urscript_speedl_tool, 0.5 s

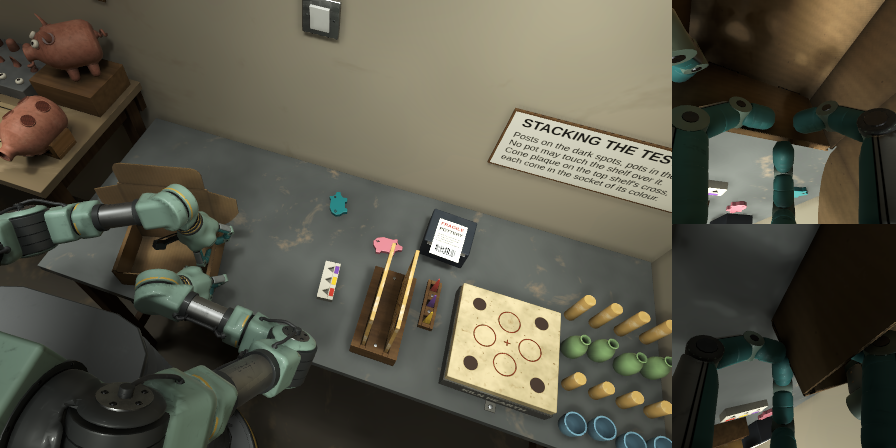R -245 1000 461, 22 85 47, 12 -50 86, 7, tips 0 -7 131, 18 8 131, -7 3 131. L -251 970 554, 14 97 19, -80 0 60, 19, tips 0 17 133, 18 -7 133, -13 -8 125. Base. Camera 1034, 5 84 55, 100 -6 0

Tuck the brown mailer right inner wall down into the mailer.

speedl(in_tool([-0.001, 0.003, -0.003, 0.00, 0.00, 0.00]), a=5) # right
rq_move(254) # right
set_thumb([0.000, 0.019, -0.015]) # right
set_index([-0.026, -0.013, -0.018]) # right
set_middle([0.024, -0.014, -0.025]) # right
speedl(in_tool([-0.017, 0.001, -0.070, 0.00, 0.00, 0.00]), a=5) # left
rq_move(214) # left
set_thumb([0.000, 0.000, 0.000]) # left
set_index([-0.006, -0.003, -0.004]) # left
set_middle([0.003, 0.003, -0.001]) # left
set_base([0.000, 0.000, 0.000])
